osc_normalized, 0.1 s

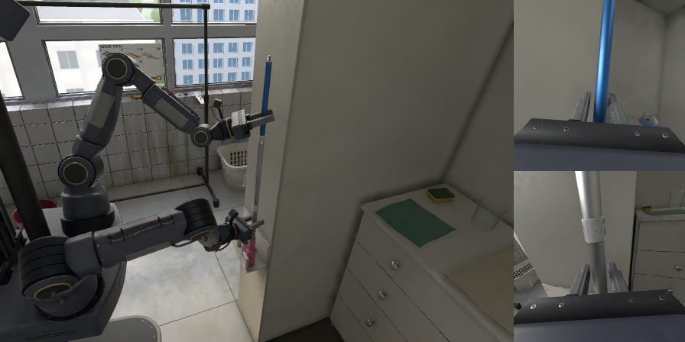R 647 153 840, 87 47 -14, 47 -88 -1, 32. L 650 142 1283, 92 -15 35, -17 -99 0, 30. Base. Camera 344 -795 1715, 24 80 -55, 97 -24 7

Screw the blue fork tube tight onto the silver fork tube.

[-0.001, -0.013, 0.001, 0.002, -0.002, -0.177, 0.42, -0.002, 0.016, -0.002, -0.002, 0.004, 0.215, 0.46, 0.000, 0.000, 0.000]
